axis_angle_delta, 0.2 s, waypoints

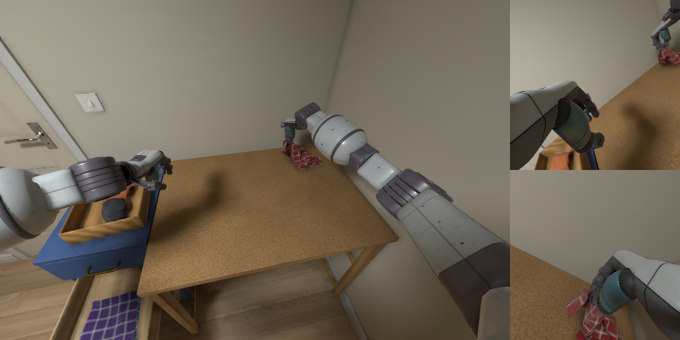R 973 -366 960, 14 -2 -99, 98 -11 14, 0, tips 23 51 151, 29 71 154, 6 70 153. L 696 195 1050, 33 -7 -94, -92 19 -33, 36, tips 21 -30 153, 30 -86 155, 6 -86 155. Base. Head -12 41. Camera 164 -17 1507, 74 -15 -66, -20 -98 0

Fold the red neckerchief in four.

right position: 0.0 0.0 0.0; thumb: 0.1 1.8 -0.7; index: 0.0 -1.5 -0.6; middle: 0.0 -0.7 -0.3
left position: 0.0 0.0 0.0; gripper: 3.6; thumb: 0.0 0.0 0.0; index: 0.0 0.0 0.0; middle: 0.0 0.1 0.0
